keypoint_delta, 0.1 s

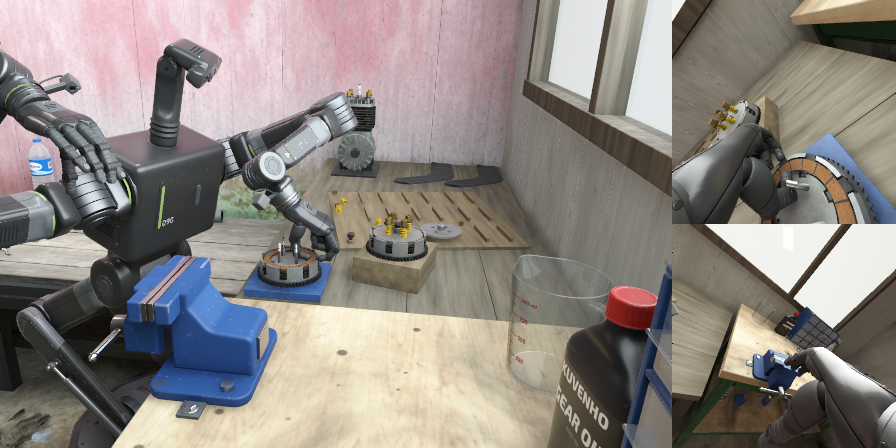R -368 238 820, 30 94 -17, 82 -35 -46, 96, tips 15 -12 123, 21 106 124, 4 106 125, -13 107 122, -28 104 102. L -34 487 1090, 3 100 7, -99 2 14, 7, tips 18 -31 106, 18 -62 108, 6 -44 66, -10 -42 59, -22 -41 53. Base. Camera 541, 1 34 94, 100 -2 0

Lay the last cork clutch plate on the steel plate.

R500500499 L499499500505500499496501500t500499500i500501500m500500500r500500500l500500501
